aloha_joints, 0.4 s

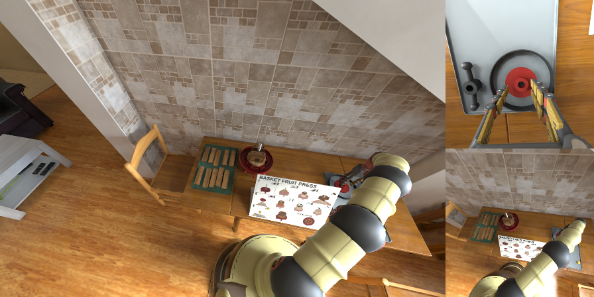R joints 47 64 18 42 1 56 -41, 572 -584 802, 0 1 -100, 11 99 1, 54. Torso joints 265. Base. Camera 54 190 1750, 61 6 -79, 9 -100 0
[0.827, 1.120, 0.311, 0.739, 0.009, 0.976, -0.720, 0.41, 0.265, 0.000, 0.000, 0.000]

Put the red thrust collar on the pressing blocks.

[0.825, 1.121, 0.317, 0.743, 0.009, 0.965, -0.719, 0.41, 0.265, 0.000, 0.000, 0.000]
